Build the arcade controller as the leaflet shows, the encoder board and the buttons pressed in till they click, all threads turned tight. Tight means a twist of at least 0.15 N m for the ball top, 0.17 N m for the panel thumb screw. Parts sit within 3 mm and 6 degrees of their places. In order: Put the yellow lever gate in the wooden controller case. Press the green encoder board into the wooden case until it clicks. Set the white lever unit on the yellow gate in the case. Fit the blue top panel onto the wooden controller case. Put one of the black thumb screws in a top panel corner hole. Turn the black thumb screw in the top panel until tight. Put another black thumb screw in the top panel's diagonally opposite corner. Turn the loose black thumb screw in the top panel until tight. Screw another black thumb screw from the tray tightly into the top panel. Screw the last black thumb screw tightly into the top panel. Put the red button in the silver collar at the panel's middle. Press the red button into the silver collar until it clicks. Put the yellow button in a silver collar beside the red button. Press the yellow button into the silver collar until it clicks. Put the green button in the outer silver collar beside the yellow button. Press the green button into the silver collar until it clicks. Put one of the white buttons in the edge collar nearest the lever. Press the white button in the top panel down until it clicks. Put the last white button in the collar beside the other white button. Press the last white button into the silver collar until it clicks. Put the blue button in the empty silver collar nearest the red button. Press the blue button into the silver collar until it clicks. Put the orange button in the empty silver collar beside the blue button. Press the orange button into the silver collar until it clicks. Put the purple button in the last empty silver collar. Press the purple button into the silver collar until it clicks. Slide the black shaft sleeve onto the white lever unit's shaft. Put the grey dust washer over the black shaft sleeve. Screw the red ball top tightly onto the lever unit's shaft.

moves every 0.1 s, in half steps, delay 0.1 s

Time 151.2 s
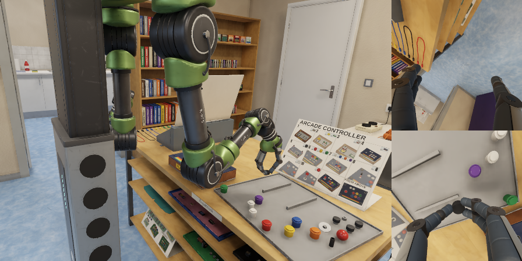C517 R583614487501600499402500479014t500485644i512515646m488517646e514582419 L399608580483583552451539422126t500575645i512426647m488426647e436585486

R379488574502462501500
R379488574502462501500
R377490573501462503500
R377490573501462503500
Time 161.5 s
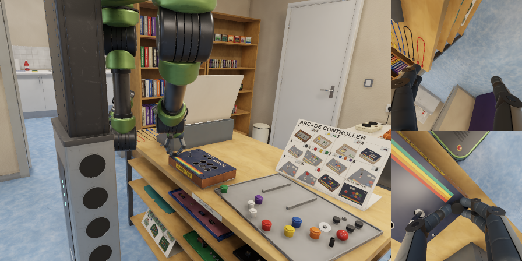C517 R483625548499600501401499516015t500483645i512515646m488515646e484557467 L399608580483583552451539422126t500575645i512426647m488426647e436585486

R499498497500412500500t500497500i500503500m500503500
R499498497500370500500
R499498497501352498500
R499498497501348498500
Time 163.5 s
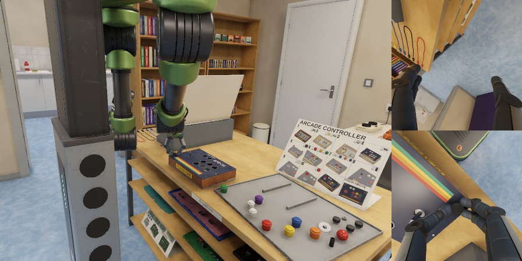C517 R482625548499600501401499516014t500483644i512515645m488514645e484557467 L399608580483583552451539422126t500575645i512426647m488426647e436585486

R499496497500412500500t500498500i500502500m500502500
R499498497500370500500
R499498497500354500500
R499498497501348498500
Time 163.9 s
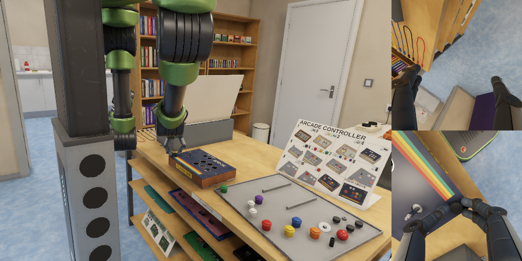C517 R482624548499600500401499486020t500480644i512517645m488516645e485562461 L398608580483583552451539422126t500575645i512426647m488426647e436585486

R501498498501348498500t500501499
R501498498503346499500
R501498498504356500500t500498501i500499501m500499502
R500496500504396500500t500501501i500500501m500501501
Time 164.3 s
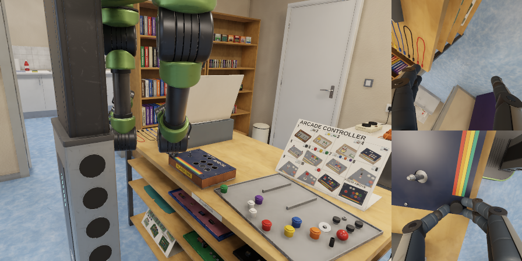C517 R482624548500600498446498416020t500480644i512517645m488516645e489571449 L399608580483583552451539422126t500575645i512426647m488426647e436585486

R500498500504452500500t500509497i500494498m500495498
R501498498503528499500t500519493i500486495m500487495
R500500496500590500500t500522490i500482492m500483493
R500498496500630500500t500516493i500486494m500488495
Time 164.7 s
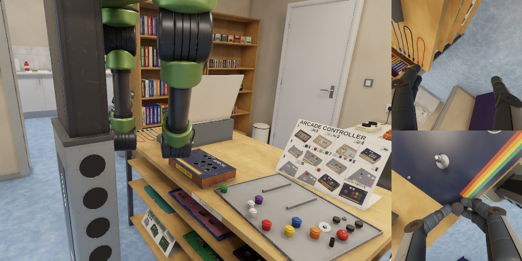C517 R482624548500600500482500402014t500483643i512515646m488514645e492574446 L399608580483583552451539422126t500575645i512426647m488426647e436585486

R500498496500648500500t500514495i500488496m500491497
R500498496501654498500t500517493i500487495m500490496
R500498496499656497500t500519492i500485495m500488496
R499498494499656497500i500485494m500487495
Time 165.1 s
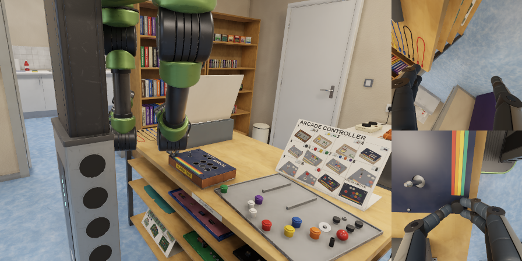C517 R482624548498600500420498440013t500483643i512514645m488513645e487569453 L399608580483583552451539422126t500575645i512426647m488426647e436585486

R500498493499648497500m500488495
R500498493498608496500t500518492i500486494
R500496493498562496500t500517493i500487495m500490496
hold
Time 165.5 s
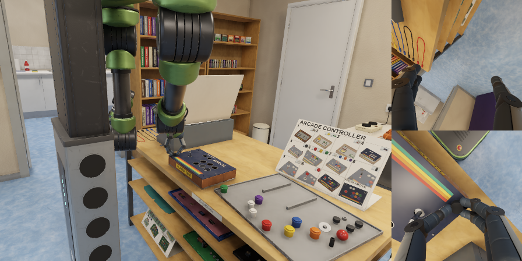C517 R482624548499600501401499516013t500483643i512514645m488512645e484557467 L399608580483583552451539422126t500575645i512426647m488426647e436585486

hold
hold
R499498494t500516494i500488495m500490496
hold
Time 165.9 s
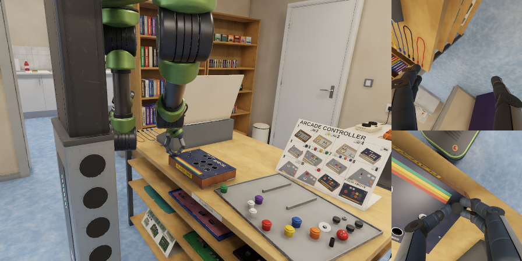C517 R482624548500600500404500526013t500483643i512514646m488513645e484555469 L399608580483583552451539422126t500575645i512426647m488426647e436585486

Rt500515494m500491496
hold
Rt500508497i500494498m500495498
R500498496500498500500t500500501i500499500m500499500
R500500496500470500500t500498500i500501500m500501500
R500500496500426500500t500498500i500502500m500502500
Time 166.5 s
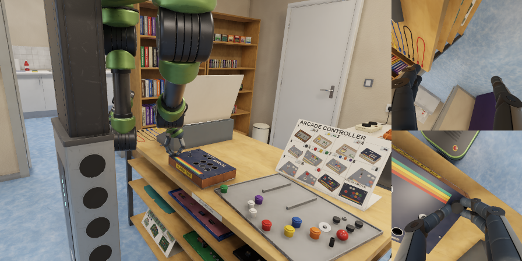C517 R482624548500600500404500526014t500483644i512515646m488513645e484554469 L399608580483583552451539422126t500575645i512426647m488426647e436585486

R499500497500384500500
R501500498500360500500
R501498498501350498500m500501500
R501498498503346499500
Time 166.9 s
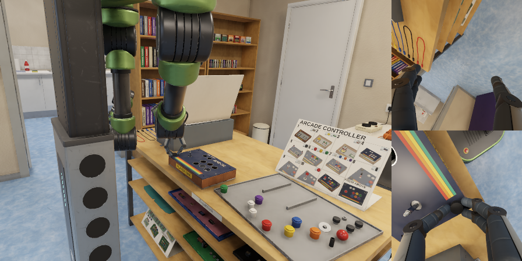C517 R482625548499600499403499476019t500480644i512517646m488515645e485563460 L399608580483583552451539422126t500575645i512426647m488426647e436585486

R501498498503346499500
R501498498503346499500t500500499
R500496500504374500500t500501500i500498499
R500496500504422500500t500511497i500491497m500492498
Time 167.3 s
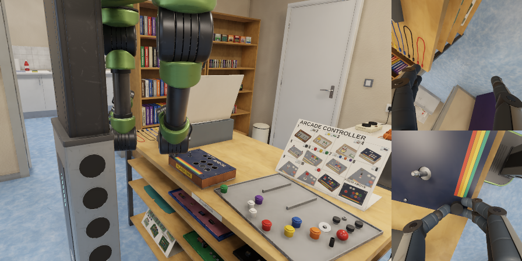C517 R482625548500600498455498411019t500480644i512517646m488516645e490572448 L399608580483583552451539422126t500575645i512426647m488426647e436585486

R500496500504492500500t500520492i500484494m500485495
R499498497502562501500t500520490i500483493m500483493
R499498497500612500500t500520491i500483493m500483493
R499498497500640500500t500517493i500486495m500485494
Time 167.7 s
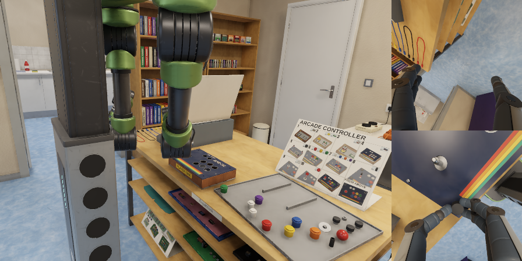C517 R482625548500600499475500403013t500484643i512513645m488514645e492574446 L399608580483583552451539422126t500575645i512426647m488426647e436585486

R499498497501652498500t500518493
R499498497501656498500t500519492i500486494m500485494
R499498497502656497500t500518492
R499496497499656497500i500487495
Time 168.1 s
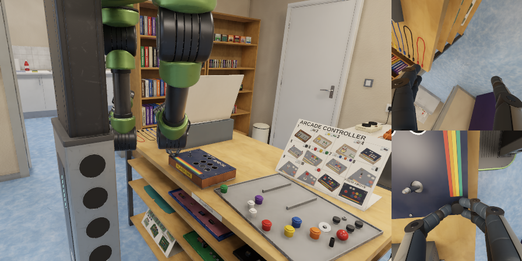C517 R482625548499600499414498449013t500483643i512513645m488514645e487567455 L399608580483583552451539422126t500575645i512426647m488426647e436585486

R500496496500628496500t500509497i500493498m500493498
R502496497499580497500t500501500i500500501m500500501
R501496498499512497500t500499500i500501500m500501500
R501498498498440499500t500498500i500502500m500502500
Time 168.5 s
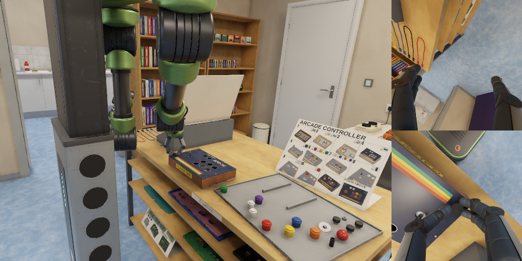C517 R482625548500600501402499520014t500482644i512514646m488514646e484556467 L399608580483583552451539422126t500575645i512426647m488426647e436585486

R501498498500388500500m500501499
R501498498500360500500
R501498498501350498500i500500499
R499498497501348498500
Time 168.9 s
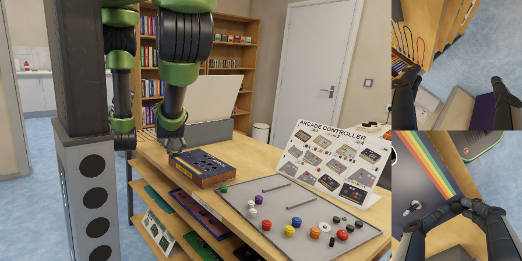C517 R482625548499600499403499475019t500480644i512516646m488516645e485563460 L399608580483583552451539422126t500575645i512426647m488426647e436585486

R499498497503348499500
R499498497503348499500t500500499
R500498500504374500500t500501501i500500501m500500501
R500498500504420500500t500510497i500493498m500493498
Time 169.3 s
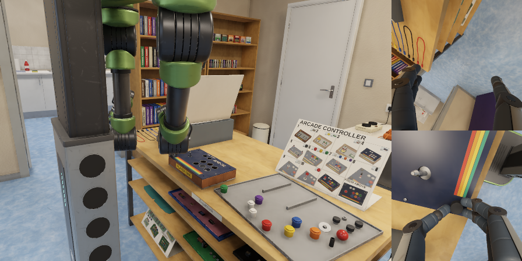C517 R482625548500600498455498411019t500480644i512516645m488516645e490572448 L399608580483583552451539422126t500575645i512426647m488426647e436585486

R500498500504490500500t500519493i500486495m500486495
R502498497502562501500t500521490i500483493m500484493
R500498496500614500500t500520491i500482493m500484494
R500498496500642500500i500483493
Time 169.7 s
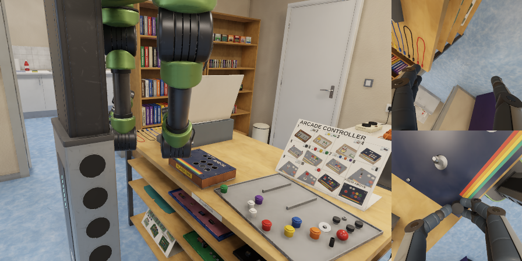C517 R482625548500600500476500403013t500484643i512514645m488514645e492574446 L399608580483583552451539422126t500575645i512426647m488426647e436585486

R500498496501652498500i500484494
R500498496501654498500t500519492i500485494m500486494
R500498496499656497500
R500498496499656497500t500518493i500486495m500487495
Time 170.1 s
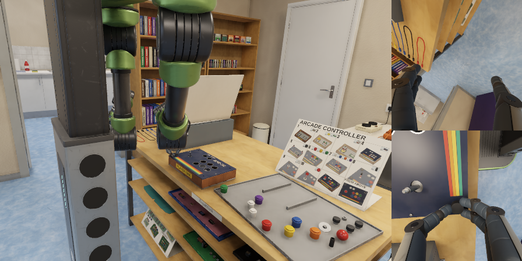C517 R482625548498600500414499450013t500484643i512514645m488513645e487567455 L399608580483583552451539422126t500575645i512426647m488426647e436585486

R500496496498628496500t500509497i500493498m500493498
R500496496498580496500t500500499i500499500m500499500
R500498496499510497500t500499500i500501500m500501500
R500498496500440500500t500498500i500502500m500502500
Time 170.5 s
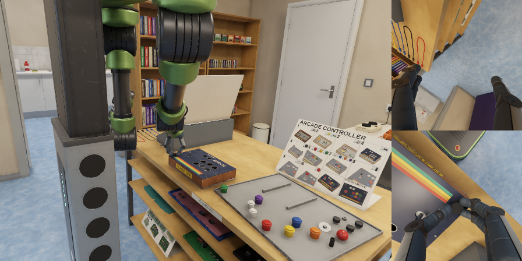C517 R482625548499600500402499520014t500482644i512514646m488514646e484556468 L399608580483583552451539422126t500575645i512426647m488426647e436585486

R500498496500388500500
R499498497500360500500
R499498497501350498500
R498498499501348498500
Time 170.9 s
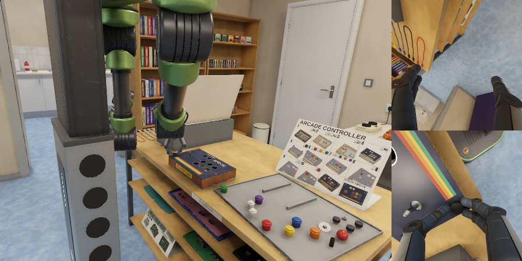C517 R482625548499600499403499475019t500480644i512516646m488516646e485564460 L399608580483583552451539422126t500575645i512426647m488426647e436585486

R501498498503346499500t500501499
R501498498503346499500
R500496500504374500500t500499501
R500496500504422500500t500507498i500494498m500494498
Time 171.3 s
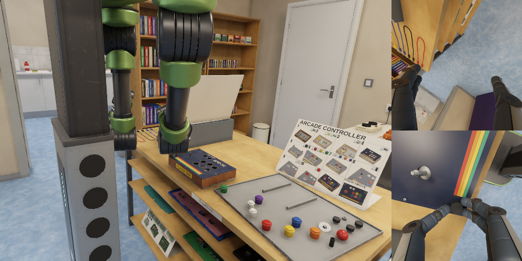C517 R482625548499600498446498416019t500480644i512516646m488516646e490572448 L399608580483583552451539422126t500575645i512426647m488426647e436585486

R500496500504492500500t500516495i500487496m500488496
R502500497500562500500t500521491i500482493m500483493
R502500497500614500500
R502498497500642500500t500520491i500483493m500484493
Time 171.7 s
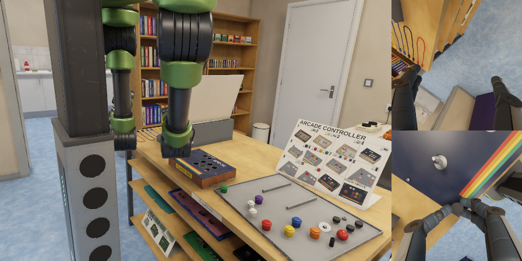C517 R482624548500600499475499403013t500483643i512514645m488513645e492573446 L399608580483583552451539422126t500575645i512426647m488426647e436585486

R500498496501650498500t500519492m500485494
R500498496501654498500
R500498496499654497500i500484494
R500498496499654497500
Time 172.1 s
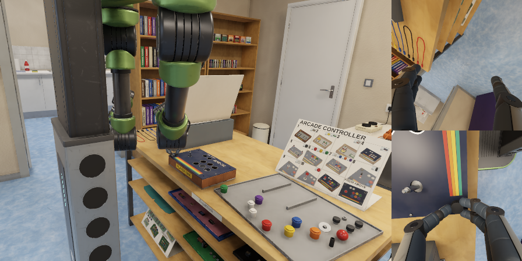C517 R482625548498600500413498450013t500483643i512513645m488512645e487567455 L399608580483583552451539422126t500575645i512426647m488426647e436585486

R502498494498628496500t500509496i500492497m500493497
Rt500499500i500499500m500499500
R500498496498510499500t500498500i500501500m500501500
R500498496498438499500i500502500m500502500
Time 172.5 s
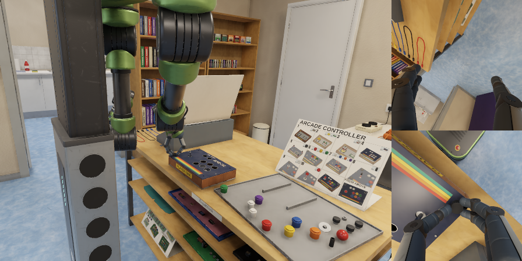C517 R482624548500600500402499521014t500482643i512514646m488513645e484556468 L399608580483583552451539422126t500575645i512426647m488426647e436585486

R500500496500386500500
R499498497500358500500
R499498497501348498500
R498496499503346499500
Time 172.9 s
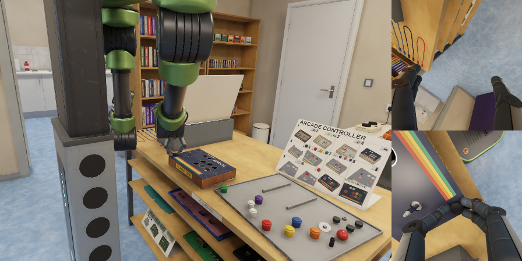C517 R482625548499600499403499476018t500480643i512516646m488515645e485563460 L399608580483583552451539422126t500575645i512426647m488426647e436585486

R498498499503346499500
R500496500504346500500
R499496502504374500500t500500501i500499500
R500496500504422500500t500510497i500491497m500492498
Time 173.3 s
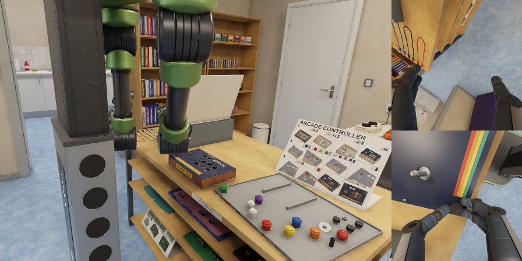C517 R482625548500600498455498411019t500480643i512516646m488515645e490572448 L399608580483583552451539422126t500575645i512426647m488426647e436585486

R500496500504492500500t500519493i500484494m500486495
R501498498502562501500t500520491i500482493m500484494
R500498496500612500500t500520492i500482493m500484494
R500498496500640500500t500520491
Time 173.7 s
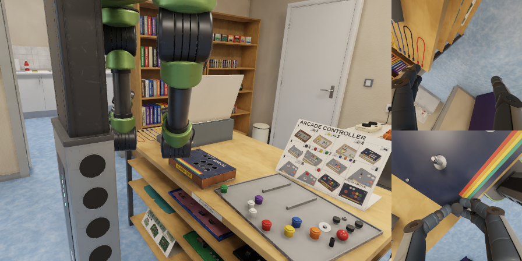C517 R482625548500600499481499402013t500483643i512514645m488513645e491574446 L399608580483583552451539422126t500575645i512426647m488426647e436585486

R500498496501650498500m500485494
R500498496502654497500t500519492i500485493m500486494
R500498496500656496500
R500498496499656497500t500517493i500486494m500488495
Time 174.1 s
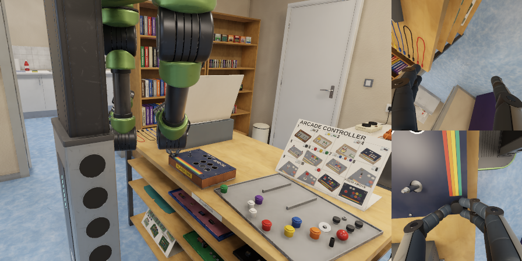C517 R482625548498600500414498449013t500482643i512513645m488512645e487568455 L399608580483583552451539422126t500575645i512426647m488426647e436585486

R502496494498630496500
R502496494498582496500t500516493
hold
R502496494498512499500
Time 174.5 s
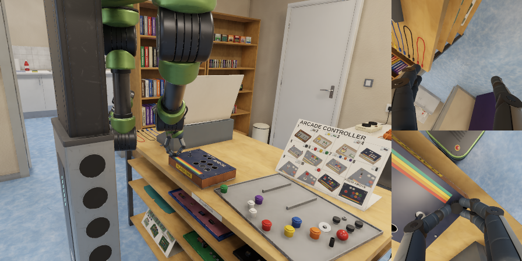C517 R482625548500600500402500521013t500482643i512513645m488512645e484556468 L399608580483583552451539422126t500575645i512426647m488426647e436585486

hold
hold
R502498497500498500500t500512495i500490496m500491496
R502498497500488500500t500504499i500496499m500497499
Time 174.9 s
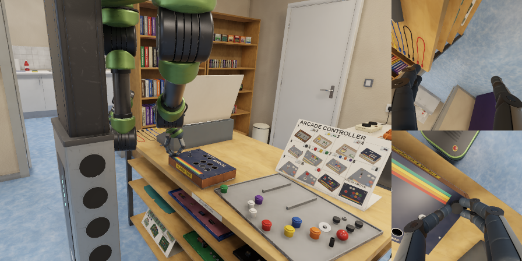C517 R482625548500600500404500527013t500482643i512513646m488512645e484554469 L399608580483583552451539422126t500575645i512426647m488426647e436585486

R502498497500448500500t500499500i500501500m500501500
R501498498500402500500t500498500i500501500m500502500
R501498498500368500500t500498500i500501500
R501498498500352500500
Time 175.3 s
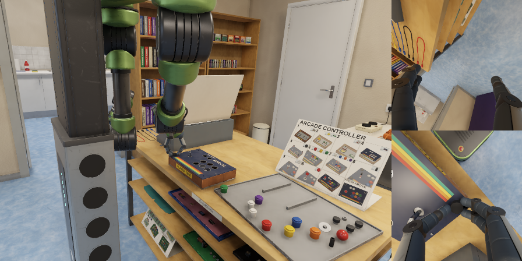C517 R482624548499600500400499496017t500480644i512516646m488514645e484558465 L399608580483583552451539422126t500575645i512426647m488426647e436585486

R501498498501346498500i500500499
R501498498503344499500
R501498498503344499500
R500496500504352500500t500500502i500500501m500501501
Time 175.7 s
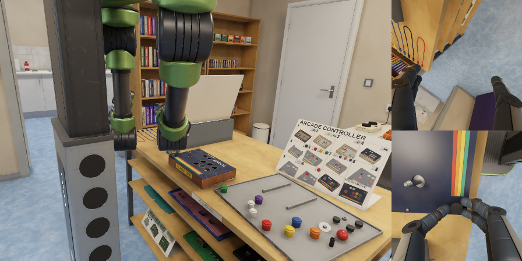C517 R482625548499600498436498423019t500479644i512516645m488515645e488569452 L399608580483583552451539422126t500575645i512426647m488426647e436585486

R502496501504394500500t500496502i500503501m500503501
R502496501506452502500t500506499i500496499m500495499
R500498500504528500500t500517493i500486495m500486495
R499498497502590501500t500524489i500481492m500480492
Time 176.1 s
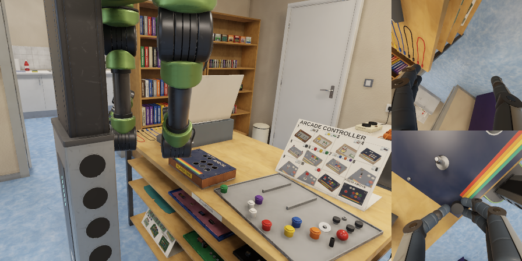C517 R482624548500600499484499401017t500481644i512515645m488515646e492574446 L399608580483583552451539422126t500575645i512426647m488426647e436585486

R499498497500630500500t500517492i500486494m500484493
R499496497501648498500t500513495i500490497m500487496
R499496497502654497500t500514494i500490496m500486495
R501496498502654497500t500516493i500488495m500485494
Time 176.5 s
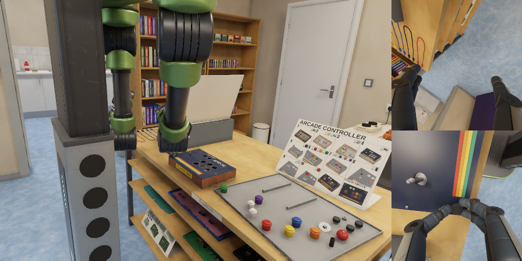C517 R482625548499600499426498433013t500483643i512512645m488514646e489571451 L399608580483583552451539422126t500575645i512426647m488426647e436585486

R501496498502654497500t500517493i500488495
R501496498499646497500t500513495i500491497m500489496
R501496498499606497500t500504499i500497499m500496499
R501496498499550497500t500499500i500501500m500501500
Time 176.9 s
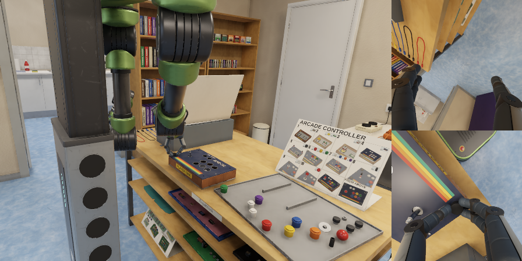C517 R482625548499600501400499509013t500483643i512512645m488514646e485560464 L399608580483583552451539422126t500575645i512426647m488426647e436585486

R501496498499474497500t500498500i500502500m500502500
R501498498500412500500t500498500i500502500m500502500
R501498498500370500500
R501498498500354500500
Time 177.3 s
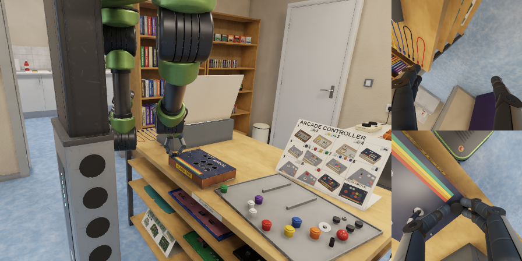C517 R482625548499600500400499496019t500480644i512515646m488516646e484559465 L399608580483583552451539422126t500575645i512426647m488426647e436585486

R501498498501348498500
R501498498501348498500
R501498498503346499500
R500496500504354500500t500501501i500500501m500499500
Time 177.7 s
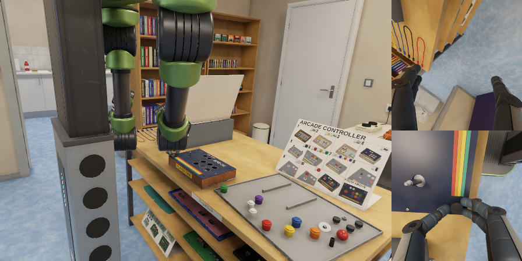C517 R482625548500600498437498423019t500480644i512516646m488516646e488570452 L399608580483583552451539422126t500575645i512426647m488426647e436585486

R500496500504396500500
R500496500504452500500t500502501
R499498497502530501500t500503501
R500500496502590501500t500503499i500496499m500497499
